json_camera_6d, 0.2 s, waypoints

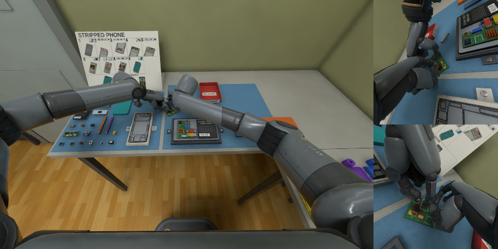R -60 -98 756, -1 61 79, -42 -72 55, 5, tips 16 31 108, 25 61 109, 6 45 64, -13 42 57. L -144 -68 722, -2 64 77, -81 44 -38, 0, tips 35 -77 95, 30 -110 121, 6 -40 65, -13 -38 59. Base. Head 0 52. Camera 1338, 0 -62 -78
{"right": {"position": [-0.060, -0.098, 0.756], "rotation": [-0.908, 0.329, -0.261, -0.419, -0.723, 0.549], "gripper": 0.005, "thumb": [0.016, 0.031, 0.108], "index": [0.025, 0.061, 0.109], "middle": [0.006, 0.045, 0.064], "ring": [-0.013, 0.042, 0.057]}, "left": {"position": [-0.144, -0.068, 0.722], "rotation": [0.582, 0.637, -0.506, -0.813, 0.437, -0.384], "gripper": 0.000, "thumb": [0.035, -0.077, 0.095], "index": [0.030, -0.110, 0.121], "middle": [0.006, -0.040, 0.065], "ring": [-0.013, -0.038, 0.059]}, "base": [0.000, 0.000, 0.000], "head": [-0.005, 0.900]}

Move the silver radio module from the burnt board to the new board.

{"right": {"position": [-0.060, -0.105, 0.750], "rotation": [-0.908, 0.329, -0.261, -0.420, -0.724, 0.548], "gripper": 0.000, "thumb": [0.020, 0.050, 0.097], "index": [0.024, 0.043, 0.098], "middle": [0.006, 0.045, 0.064], "ring": [-0.013, 0.041, 0.057]}, "left": {"position": [-0.148, -0.061, 0.727], "rotation": [0.583, 0.636, -0.505, -0.811, 0.416, -0.413], "gripper": 0.000, "thumb": [0.036, -0.077, 0.095], "index": [0.029, -0.098, 0.124], "middle": [0.006, -0.040, 0.065], "ring": [-0.013, -0.038, 0.060]}, "base": [0.000, 0.000, -0.001], "head": [-0.006, 0.897]}
